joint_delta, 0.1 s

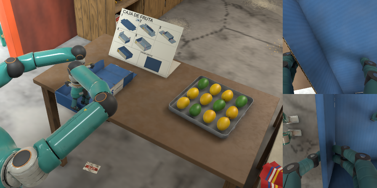R joints 135 50 -90 90 106 -82 67, 546 -49 844, 3 1 -100, 100 1 3, 14, tips 0 -20 143, 12 11 145, -12 11 146. L joints 125 31 -75 45 -99 96 -78, 688 86 833, 10 17 -98, -48 -86 -20, 126, tips 0 75 146, 12 -74 147, -12 -74 147. Torso joints 309. Base. Camera -225 -820 1839, 66 38 -64, 53 -85 5

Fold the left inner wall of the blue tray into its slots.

R499500500499499501500487t500527487i500479489m500477487 L500499498500498499500500t500501500i500500500 B500500500
